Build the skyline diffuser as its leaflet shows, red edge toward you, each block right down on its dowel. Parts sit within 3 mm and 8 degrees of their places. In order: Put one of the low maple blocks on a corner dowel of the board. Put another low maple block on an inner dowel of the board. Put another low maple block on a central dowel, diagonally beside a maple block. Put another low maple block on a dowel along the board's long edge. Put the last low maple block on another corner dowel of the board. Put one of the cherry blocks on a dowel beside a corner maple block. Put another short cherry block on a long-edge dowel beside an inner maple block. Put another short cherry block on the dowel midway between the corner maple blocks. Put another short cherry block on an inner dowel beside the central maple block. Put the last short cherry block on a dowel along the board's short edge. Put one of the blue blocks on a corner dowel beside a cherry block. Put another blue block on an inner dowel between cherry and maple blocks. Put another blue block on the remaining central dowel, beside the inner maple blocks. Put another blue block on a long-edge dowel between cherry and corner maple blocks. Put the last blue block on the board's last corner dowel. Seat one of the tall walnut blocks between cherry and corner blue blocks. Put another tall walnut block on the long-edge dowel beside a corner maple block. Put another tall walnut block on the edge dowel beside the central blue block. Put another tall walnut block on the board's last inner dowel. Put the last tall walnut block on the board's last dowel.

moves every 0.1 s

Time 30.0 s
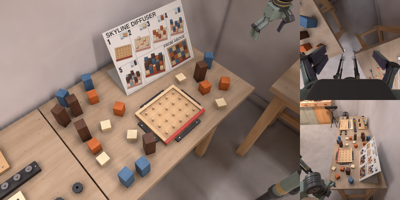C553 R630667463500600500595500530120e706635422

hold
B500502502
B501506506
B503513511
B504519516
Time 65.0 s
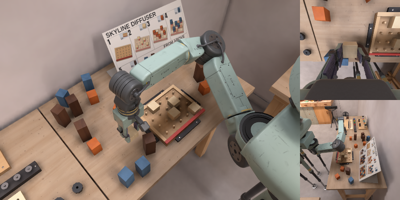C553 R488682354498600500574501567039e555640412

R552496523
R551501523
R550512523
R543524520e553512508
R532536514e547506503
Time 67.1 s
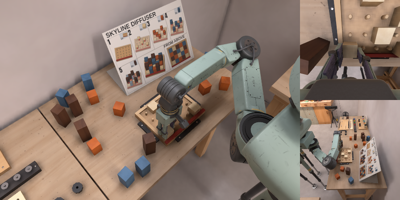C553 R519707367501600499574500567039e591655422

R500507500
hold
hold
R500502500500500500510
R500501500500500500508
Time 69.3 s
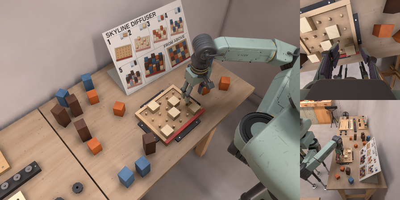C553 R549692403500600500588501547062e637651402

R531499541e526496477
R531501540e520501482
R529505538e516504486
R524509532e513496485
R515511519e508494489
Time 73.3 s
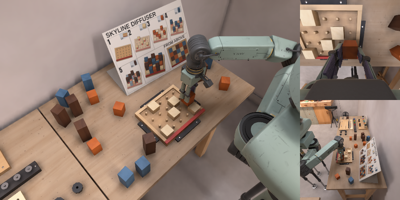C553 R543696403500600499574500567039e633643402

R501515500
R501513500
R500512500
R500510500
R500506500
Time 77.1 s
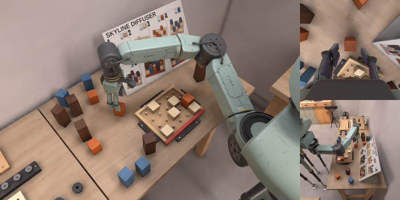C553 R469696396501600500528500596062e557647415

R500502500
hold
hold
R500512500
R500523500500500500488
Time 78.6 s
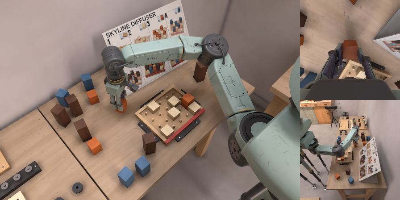C553 R472700397500600500540500591039e560648417

R513487504499519500500
R513491505499519500500
R514492504500518500500
R515493504500517500500e516488499
R524491508500513500500
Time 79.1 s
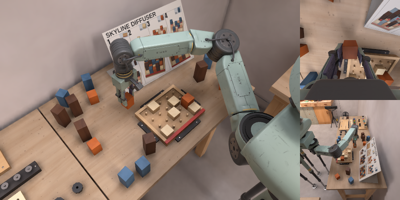C553 R480694399499600500569500572039e568642417

R535490511500508499500
R545490514
R549491515
R551493515
R550495515
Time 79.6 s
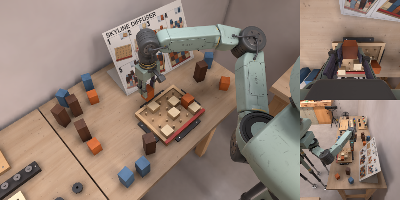C553 R503689406499600500574500567039e592641417

R548499515
R542503513
R528507509e528507495
R514509504e515504497
R505507501e505502499
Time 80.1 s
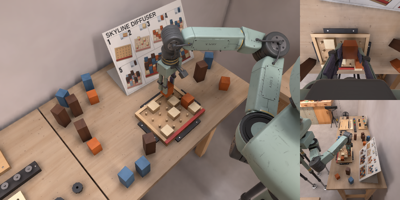C553 R521691411500600500574500567039e611644414

R501504501500500500500e502501500
R500503500
R500503500
hold
hold
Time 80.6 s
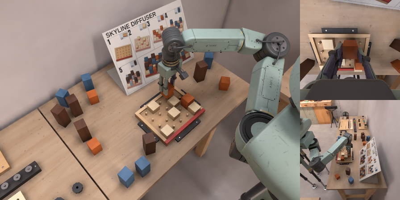C553 R522693412500600500574500567039e611645414

hold
R500501500
R500504500
R500510500
R500514500
R500515500
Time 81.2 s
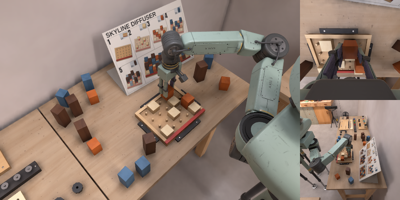C553 R522698412500600500574500567039e611647415

R500513500
R500512500
R500510500
R500506500
hold
hold
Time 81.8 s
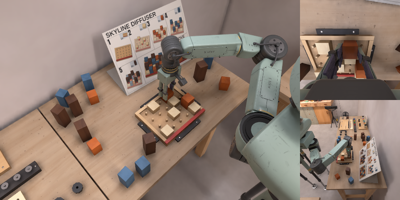C553 R522702412500600500574500567039e611649416

R500502500500500500510
R500501500500500500508
hold
hold
hold
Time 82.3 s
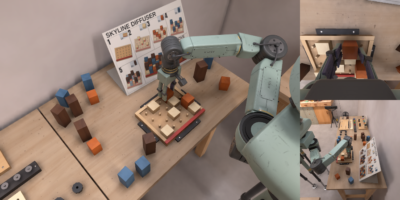C553 R522702412500600500574500567047e611649416

hold
hold
R501483501500502500500
R503469501500504500500
R507474502500510500500
R509488502500516500515
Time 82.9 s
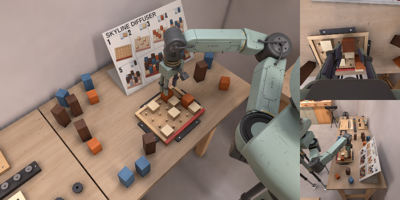C553 R524693412500600500581500559047e613645414

R510496504500519500500
R511498503499519500500
R511499503499519500500e511490491
R511499503500519500500e511493492
R511499503500518499500e510505498
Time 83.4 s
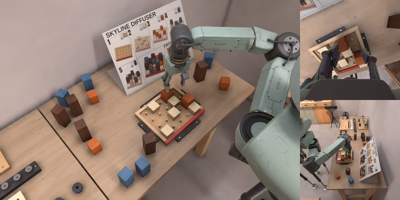C553 R529692414500600500596500527062e619641409

R511500503500519500500e508510500
R510500504500519500500
R511500503500519500500
R511500503500518500500
R513500504500517500500
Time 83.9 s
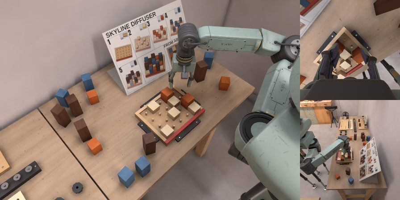C553 R535692416500600500600500492062e624642407

R524499508500513500500
R538499512500508500500
R548499515
R551499515e538509473
R553499516e537504468
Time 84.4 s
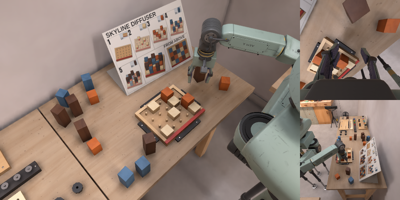C553 R558692422499600500598501482062e641645396

R552499516e531505470
R553501516
R553502516
R548506515
R542509513e517505476
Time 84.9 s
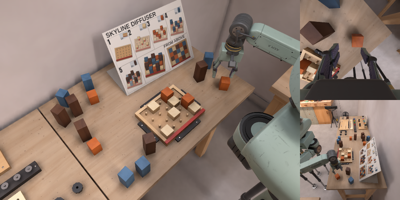C553 R585693430499600500598501482062e657652381

R525512508e509499484
R510511503
R502508501
hold
R500500500
hold
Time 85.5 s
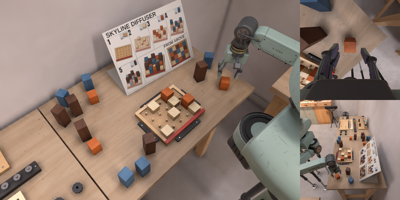C553 R590697431500600500598500482062e660653376

R500501500
R500511500
R500521500500500500488
R500522500
R500517499500500500468
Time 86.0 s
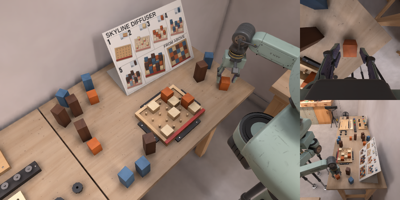C553 R590705431500600500598500482053e661656376

R500510499
R500504500
hold
hold
R497491498500494500500
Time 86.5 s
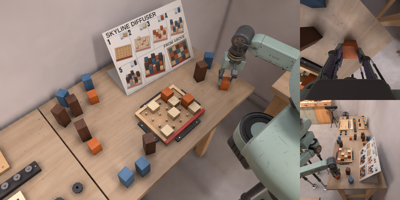C553 R590706431500600500599500483039e661657376

R494482495500488500500
R492480493500483499500
R492485492500482499500e497493503
R491489492500481500500e497484498
R491491492500481500500e497484497
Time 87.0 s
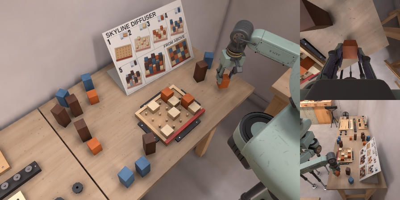C553 R586698427500600500599500515039e659653377

R492492492500481500500e497493501
R491493492499481501500e498501504
R491494492499481500500
R491494492500481500500
R492495492500481500500
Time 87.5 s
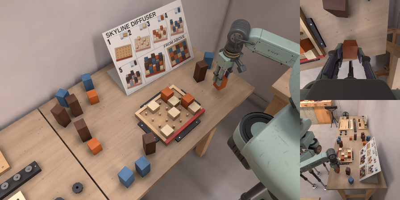C553 R581694423500600500587500549039e658652379

R491495491500481500500
R486493487500484500500
R480490482500488500500
R472488474500493500500e487485511
R465486468e482478512
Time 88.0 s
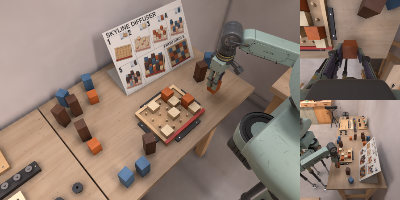C553 R570689413500600501574499567039e654650384

R461485464e477477516
R460486463e473482521
R460486464e470480521
R461488463e466482522
R459492462e462482523
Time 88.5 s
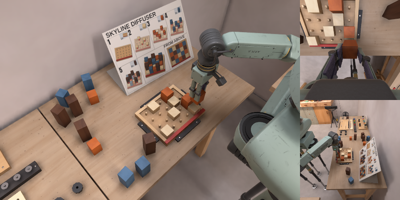C553 R548682393500600501574499567039e639638394

R460499464e457492528
R467512470e459508532
R476524477e467517528
R486524486
R495517495
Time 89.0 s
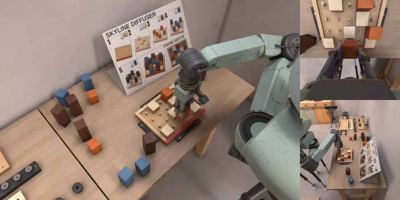C553 R535690381500600501574499567039e621639408

R498510499
R500505500
R500502501
R500502501
hold
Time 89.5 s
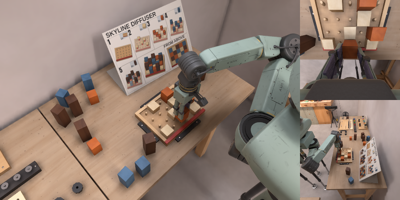C553 R535693382500600500574500567039e621641408

hold
hold
R500502499
R501504499
R501509500
R500514500
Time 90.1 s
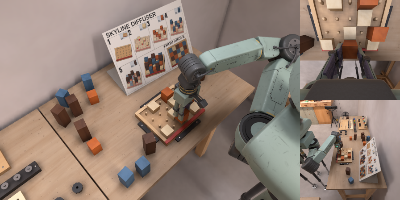C553 R535696381500600500574500567039e621642409

R500515500
R500513500
R500511500
R500511500
hold
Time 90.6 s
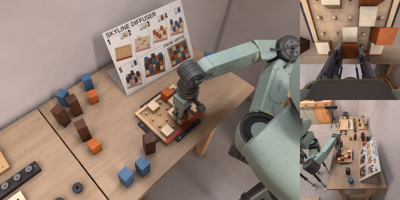C553 R535702381500600500574500567039e621644410

R500502500
hold
hold
R500501500500500500510
R500501500500500500508
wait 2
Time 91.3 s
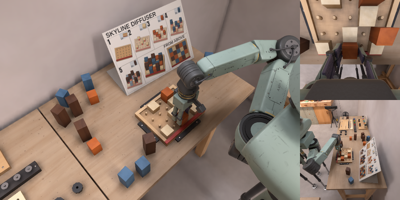C553 R535702381500600500574500567047e621645410

R500499500
hold
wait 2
R499481500
R496462499500500500515e496483495
R483461493500501500500e476484503
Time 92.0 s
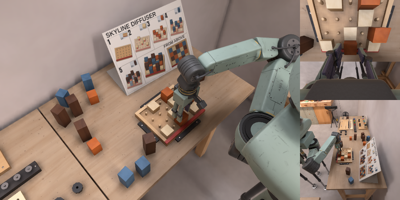C553 R534694381500600501574500567048e620641409

R467470488e455489512
R454484485499502499500e439495517
R449496482e433497514
R447502481500501500500e431504512
R447504482e434508507
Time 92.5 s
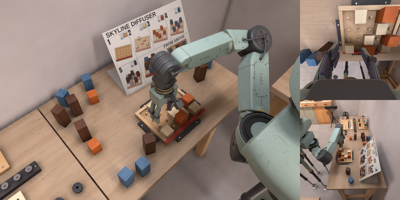C553 R511686374501600500576499565062e589639416

R446504481
R446504481
R448504482e444505491
R447504482e442514490
R447505481e445511485
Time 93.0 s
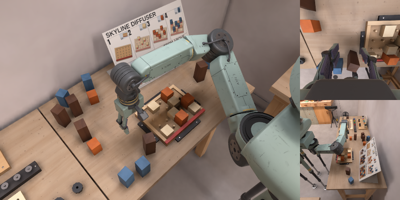C553 R483688365501600500576499565062e557641413

R446505481
R447505481
R448507482
R452511484
R458514486
